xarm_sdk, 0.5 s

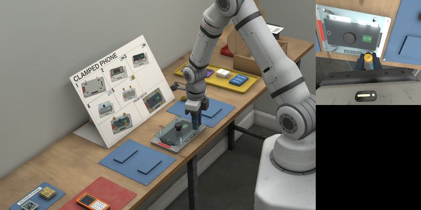R 431 -256 44, 0 0 -100, -16 -99 0, 23. Base. Camera 68 1346 1175, 26 -81 -53, -96 -26 -7
arm.set_servo_cartesian([431.4, -256.0, 44.4, -179.9, 0.2, -9.1])
arm.set_gripper_position(180)
base.move(0.0, 0.0, 0.0)

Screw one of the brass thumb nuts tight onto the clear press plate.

arm.set_servo_cartesian([432.3, -257.6, 44.6, -180.0, 0.1, 11.9])
arm.set_gripper_position(265)
base.move(0.1, 0.0, 0.0)
